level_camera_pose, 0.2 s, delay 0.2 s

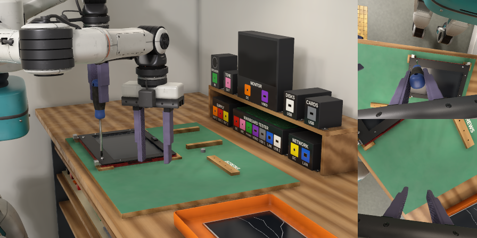R -60 391 1164, 0 100 0, 95 0 -30, 50. L -206 294 1360, 0 100 0, -62 0 78, 31. Base. Camera 489, 0 25 97, 100 2 0
R485598541500600500595500470050 L449574590500600500438500578031 B500500500

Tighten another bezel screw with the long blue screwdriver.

L448574590500600500400500497000
